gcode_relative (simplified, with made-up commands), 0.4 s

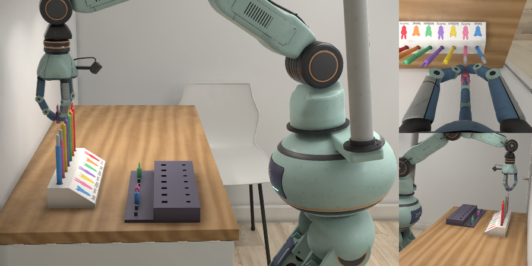R 617 111 210, 1 0 -100, 51 86 0, 5, tips 0 -10 145, 8 5 146, -11 6 146. Base. Camera 414 1594 558, -9 -96 -26, -100 9 2

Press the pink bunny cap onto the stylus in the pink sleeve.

G91 G1 X-4.7 Y-1.2 Z-4.9 A0.5 B-0.1 C1.4 S0.0
M100 (index) 0.8 1.4 1.0
